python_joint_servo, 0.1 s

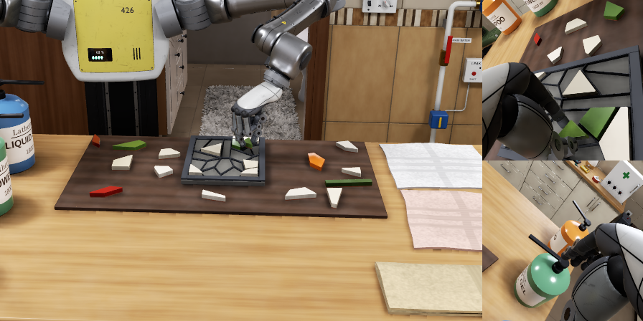R joints 90 69 -45 94 -100 96 -138, 614 -238 322, 0 0 -100, 100 0 0, 104, tips 9 -10 133, 25 112 135, 7 113 135, -11 113 131. L joints 80 86 -81 112 119 -46 -34, 591 319 56, 0 0 -100, -41 91 0, 5, tips 16 -35 134, 17 -64 135, 7 -48 72, -11 -45 63. Torso joints 616. Base. Camera 2103 89 733, -89 13 -43, 13 99 1
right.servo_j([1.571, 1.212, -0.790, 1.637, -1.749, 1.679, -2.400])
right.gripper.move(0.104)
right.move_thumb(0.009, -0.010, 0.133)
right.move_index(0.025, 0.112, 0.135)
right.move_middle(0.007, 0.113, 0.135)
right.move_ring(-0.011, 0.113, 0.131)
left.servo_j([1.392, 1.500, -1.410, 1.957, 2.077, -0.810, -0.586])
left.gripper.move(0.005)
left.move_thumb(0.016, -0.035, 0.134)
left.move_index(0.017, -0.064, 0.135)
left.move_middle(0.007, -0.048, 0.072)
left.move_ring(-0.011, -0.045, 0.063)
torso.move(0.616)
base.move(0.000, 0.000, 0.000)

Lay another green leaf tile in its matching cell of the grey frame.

right.servo_j([1.572, 1.211, -0.790, 1.636, -1.749, 1.679, -2.400])
left.servo_j([1.403, 1.494, -1.444, 1.953, 2.084, -0.790, -0.605])
left.gripper.move(0.000)
left.move_thumb(0.016, -0.039, 0.133)
left.move_index(0.018, -0.060, 0.135)
left.move_ring(-0.011, -0.045, 0.064)
